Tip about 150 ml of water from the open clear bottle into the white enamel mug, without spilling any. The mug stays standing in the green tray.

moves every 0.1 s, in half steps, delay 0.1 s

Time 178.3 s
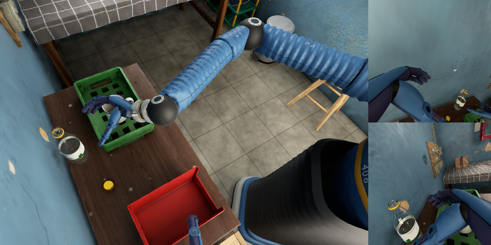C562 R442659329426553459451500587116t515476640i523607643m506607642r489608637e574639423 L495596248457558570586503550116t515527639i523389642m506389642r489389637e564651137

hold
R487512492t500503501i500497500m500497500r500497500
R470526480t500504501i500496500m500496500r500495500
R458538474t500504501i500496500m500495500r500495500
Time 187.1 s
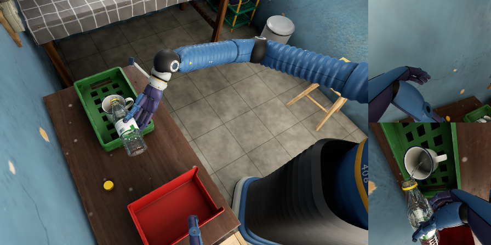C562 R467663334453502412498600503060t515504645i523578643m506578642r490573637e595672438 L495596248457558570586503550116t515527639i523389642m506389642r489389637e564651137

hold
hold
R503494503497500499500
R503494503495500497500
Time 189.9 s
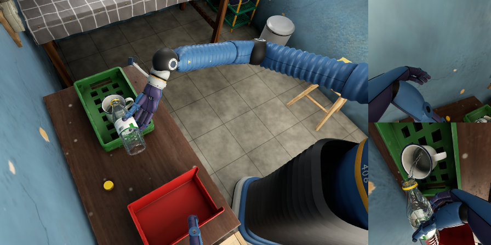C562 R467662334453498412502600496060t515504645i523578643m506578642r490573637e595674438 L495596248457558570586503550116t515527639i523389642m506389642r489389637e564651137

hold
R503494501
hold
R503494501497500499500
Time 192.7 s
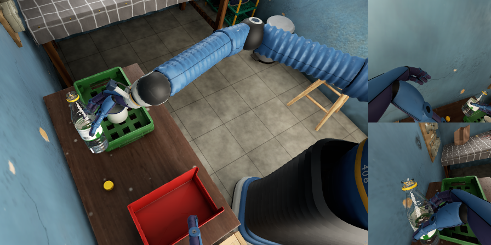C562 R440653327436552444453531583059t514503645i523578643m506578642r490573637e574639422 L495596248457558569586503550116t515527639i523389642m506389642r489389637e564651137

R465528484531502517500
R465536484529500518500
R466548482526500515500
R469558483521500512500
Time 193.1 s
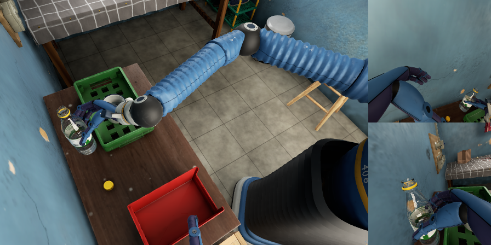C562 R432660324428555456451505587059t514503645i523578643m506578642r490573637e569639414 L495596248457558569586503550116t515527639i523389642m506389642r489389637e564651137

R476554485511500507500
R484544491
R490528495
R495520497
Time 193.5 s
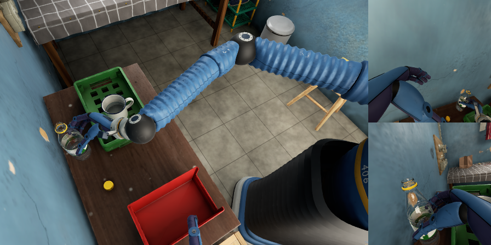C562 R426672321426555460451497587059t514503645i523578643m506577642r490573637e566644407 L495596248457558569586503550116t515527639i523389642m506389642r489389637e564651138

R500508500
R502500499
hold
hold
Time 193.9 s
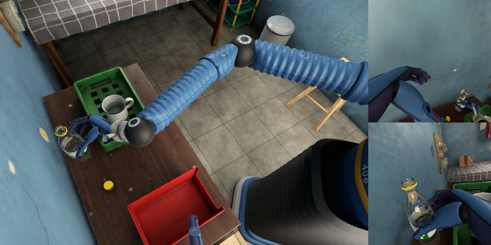C562 R426674320426555460451497587059t514503645i523578643m506577642r490573637e565645406 L495596248457558569586503550116t515527639i523389642m506389642r489389637e564651138

hold
hold
R503494503
hold
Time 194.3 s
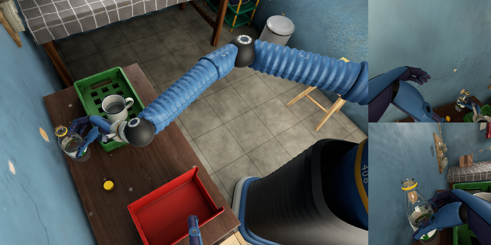C562 R426674320426555460451497587059t514503645i523578643m506577642r490573637e565645406 L495596248457558569586503550116t515527639i523389642m506389642r489389637e564651137

hold
hold
Rt500512502i499491499m500495499r500498500
Rt500499500i500500501m500499500r500499500
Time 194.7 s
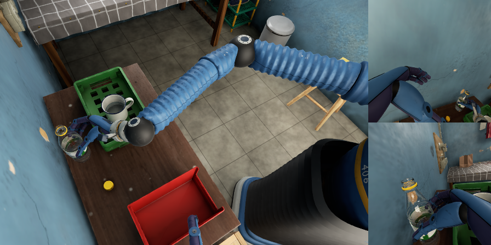C562 R426674320426555460451497587060t514503645i523578643m506578642r490573637e565645406 L495596248457558570586503550116t515527639i523389642m506389642r489389637e564651138

Rt500499501i500501500m500501500r500501500
hold
Rt500500499i500501499m500501500r500502500
Rt501503499m500501500r500502500
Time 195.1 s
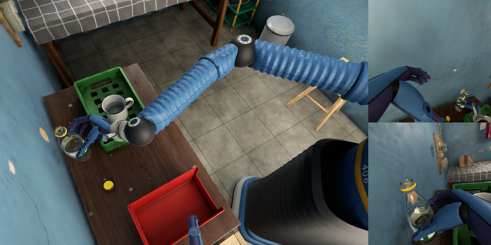C562 R426674320426555460451497587063t514501646i523580643m506579643r490574637e565645406 L495596248457558570586503550116t515527639i523389642m506389642r489389637e564651138

Rt500495498i500505500m500505500r500505500
Rt501486496i500510499m500511499r500510500
Ri500514499m500513499r500512500
R501496502t501488498i500508500r500512500
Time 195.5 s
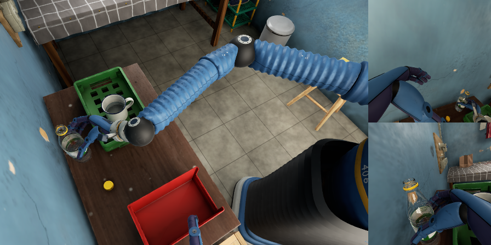C562 R426674320426555460451497587081t515492642i523589642m506587642r489582638e565645406 L495596248457558570586503550116t515527639i523389642m506389642r489389637e564651138

Ri500502500m500503500r500510500
R503496501t500499500r500506500
hold
hold
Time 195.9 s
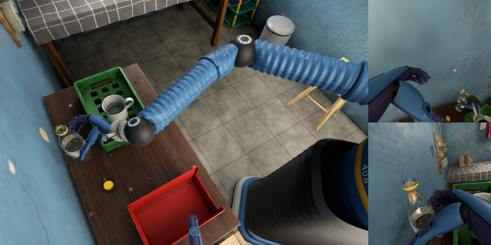C562 R425674320426555460451497587094t515484641i523593642m506593642r489594638e565645406 L495596248457558570586503550116t515527639i523389642m506389642r489389637e564651138

R515486508t500499500i500501500m500502500r500502500
R531472517t500494498i500505500m500505500r500505500
R549456526t500492498i500508500m500509500r500509500
R558444529t500492498i500510500m500510500r500510500e525472549
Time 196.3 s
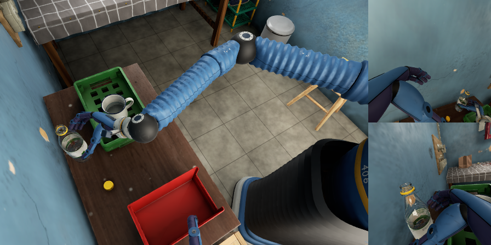C562 R430671323426554460451497587100t515482641i523597642m506596642r489597638e567644409 L495596248457558570586503550116t515527639i523389642m506389642r489389637e564651138

R563434532t500493498i500511500m500511500r500511500
R563426532500500500500i500509500m500509500r500509500
R558428527
R550432523
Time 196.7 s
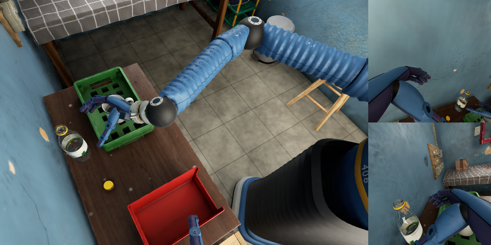C562 R442657329426554461451497587116t515474639i523610642m506610642r489611638e573637421 L496596248457558570586503550116t515527639i523389642m506389642r489389637e564651137

R538444519
R528456516
R518474509
hold
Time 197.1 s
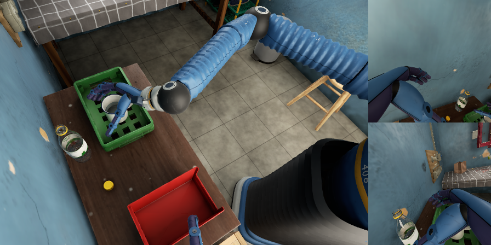C562 R449646333426554461451497587116t515473639i523610642m506611642r489611638e577632428 L495596248457558570586503550116t515527639i523389642m506389642r489389637e564651137

hold
hold
hold
hold
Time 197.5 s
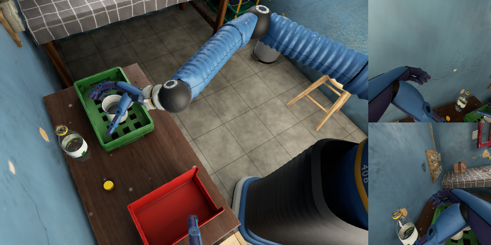C562 R450646333426554460451497587116t515473639i523610642m506611642r489611638e578631429 L495596248457558570586503550116t515527639i523389642m506389642r489389637e564651137

hold
hold
hold
hold
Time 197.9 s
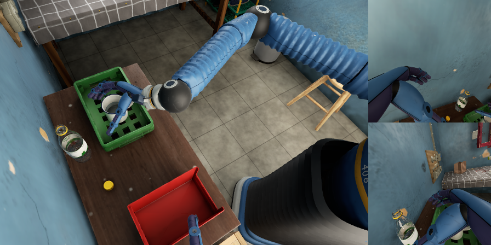C562 R450646333426554460451497587116t515473639i523610642m506611642r489611638e578631429 L495596248457558570586503550116t515527639i523389642m506389642r489389637e564651137

hold
hold
hold
hold
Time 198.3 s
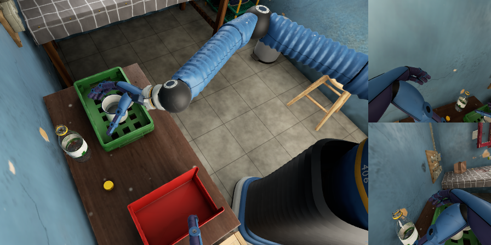C562 R450646333426554460451497587116t515473639i523610642m506611642r489611638e578631429 L495596248457558570586503550116t515527639i523389642m506389642r489389637e564651137

hold
hold
hold
hold
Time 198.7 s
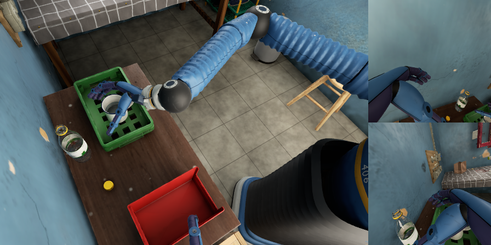C562 R450646333426554460451497587116t515473639i523610642m506611642r489611638e578631429 L495596248457558570586503550116t515527639i523389642m506389642r489389637e564651137

done
